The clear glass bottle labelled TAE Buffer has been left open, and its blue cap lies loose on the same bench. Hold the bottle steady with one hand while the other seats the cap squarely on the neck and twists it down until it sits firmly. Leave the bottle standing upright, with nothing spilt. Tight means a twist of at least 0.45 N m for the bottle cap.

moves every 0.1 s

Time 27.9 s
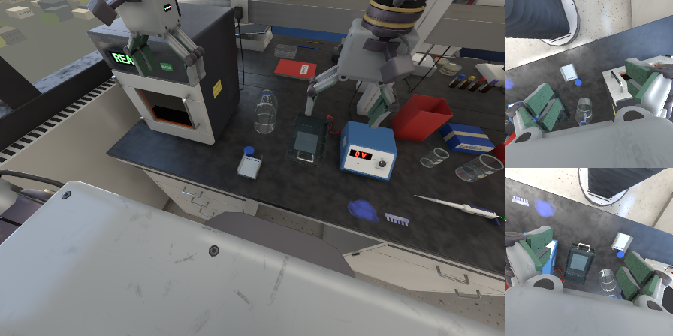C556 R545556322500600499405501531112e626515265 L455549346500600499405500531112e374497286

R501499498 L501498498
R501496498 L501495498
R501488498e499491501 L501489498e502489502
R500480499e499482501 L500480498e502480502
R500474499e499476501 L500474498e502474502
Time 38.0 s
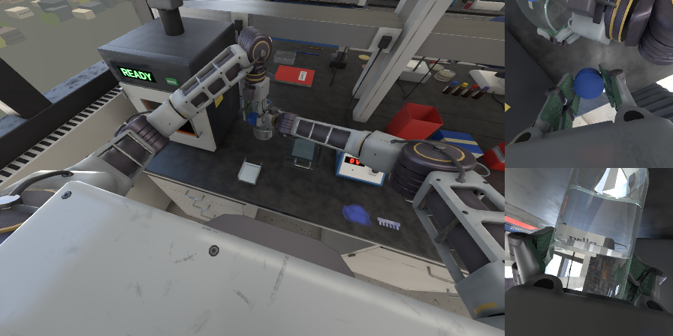C556 R512636418465550579409500460105e589571295 L502604381500600501588500452045e421586332

L510486514500456500500e517487510
L511487516500455499500e519488509
L512489517500454499500e521489508
L512491517500454500500e523491506
L513492517501453500500e525492506
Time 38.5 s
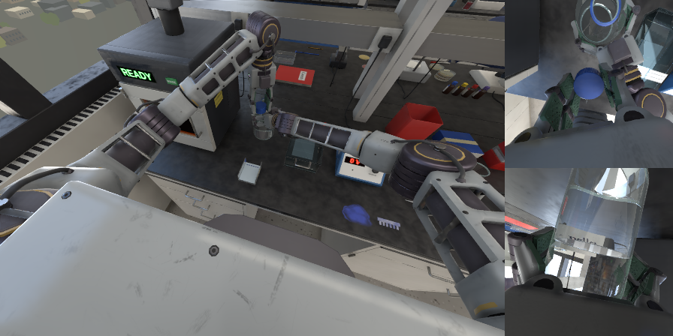C556 R512636417465550579409500460105e589571295 L508599390500600500595500532045e430580336

L513493518501452500500
L514495520501451500500
R500498497 L514496520500450500500
R500495497 L514496520501449500500
R505494492 L514497520501450500500
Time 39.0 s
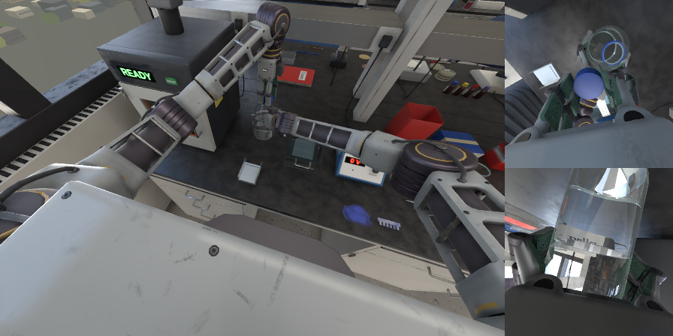C556 R512636417465550579409500460105e589571294 L515597401500600500534500594045e444576338

R514494482 L514498519501450499500
R519495477 L514498516501454499500
R514497483 L512498511501464500500e522484502
R505499492 L508497507501476500500e513483503
R501500498 L502498504501488500500e506487502
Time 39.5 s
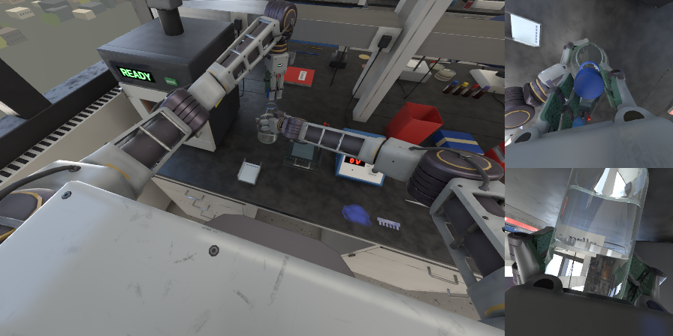C556 R517636411465550579409500459105e598572291 L521597409500600501470499596045e453570339

hold
hold
L500499498
hold
hold
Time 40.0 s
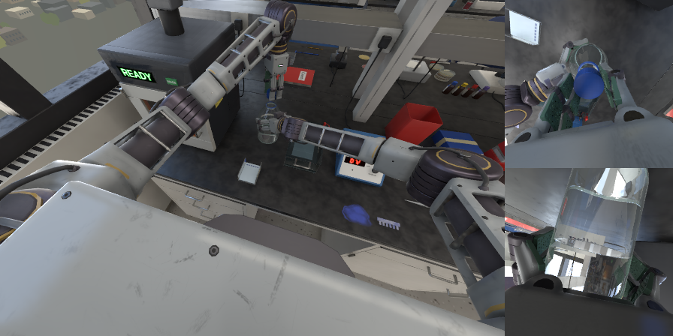C556 R518636411465550579409500459105e598572291 L521598410500600501469499595045e454570339

hold
hold
L499503497
L499507497499500500500
L499512498
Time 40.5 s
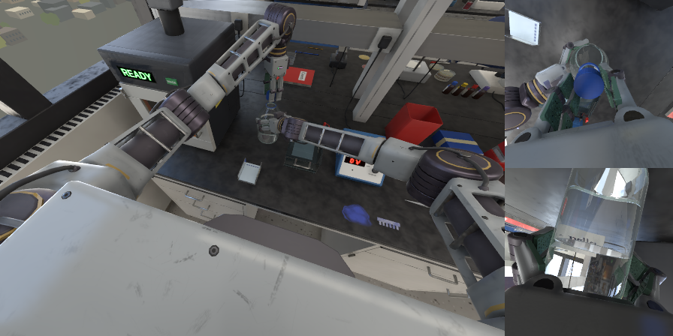C556 R518636411465550579409500459105e598572291 L520600409500600500469500595045e453571339

L500514498
L500515498
L499511498500501500500
L499505498500511500500
L500501498500524500500
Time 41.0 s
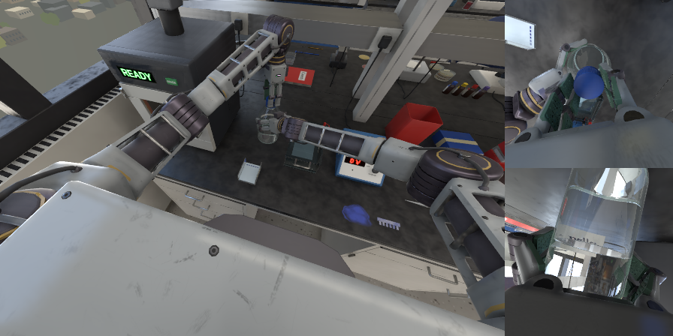C556 R518636411465550579409500459105e598572291 L520606409500600500479500598045e452573338

L500499498500536500500e496485505
L501499498500545500500e490475507
L501499498500547499500e489469509
L501499498500546499500e491468507
L501498498501545499500e494470506
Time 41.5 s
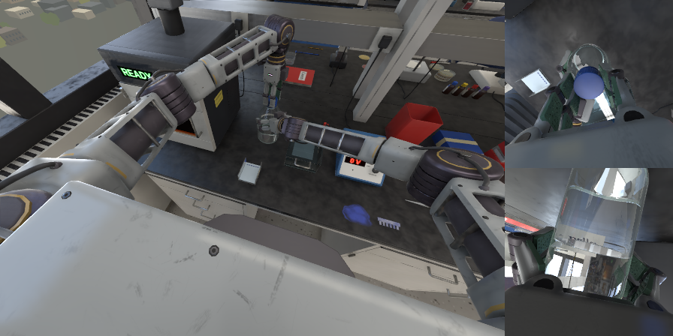C556 R518636411465550579409500460105e598572291 L521606410500600500555500584045e446562342

L502498498501544499500e499472505
L502498498501543499500e501478503
L501498498501544499500
L502498498501544499500
L502498498501544499500
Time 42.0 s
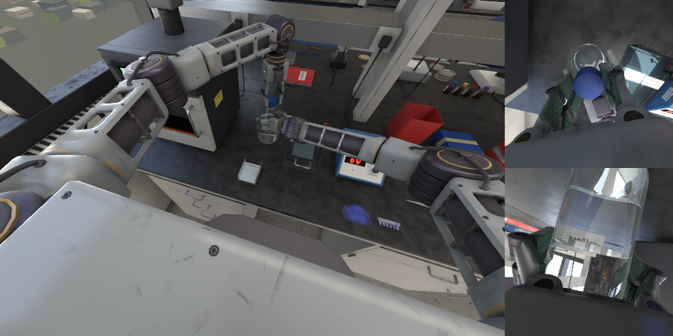C556 R518636411465550579408500460105e598572291 L520606409499600500598501520045e444552343

L502498498501543499500
L502498498501543499500
L502498498500544499500
L502498498500544499500
L502498498501543499500
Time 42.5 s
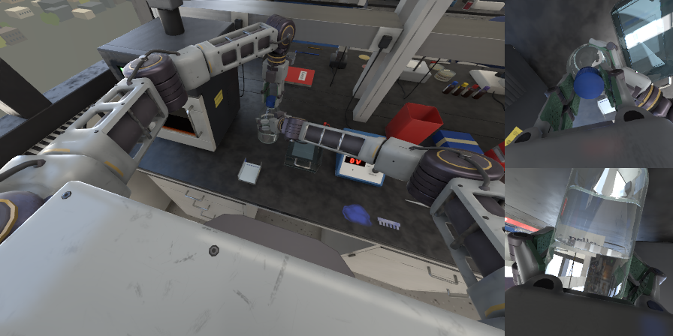C556 R518636411465550579408500460105e598572291 L520606409499600500584501445045e444552343

L502498498500543498500
L502498498500543498500
L502498497500544499500
L502498497500544499500
L502498497500544498500
